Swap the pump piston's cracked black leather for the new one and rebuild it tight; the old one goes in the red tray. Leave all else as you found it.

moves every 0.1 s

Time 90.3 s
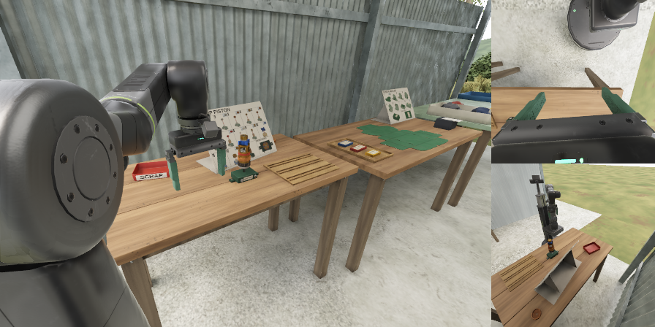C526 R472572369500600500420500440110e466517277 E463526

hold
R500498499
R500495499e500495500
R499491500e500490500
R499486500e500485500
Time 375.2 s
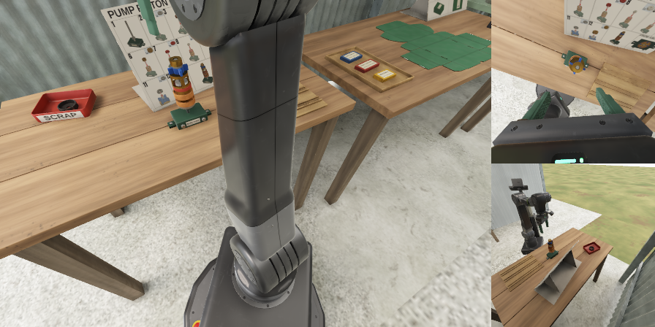C552 R459549383501600500554499584088e500508302 E511551

done
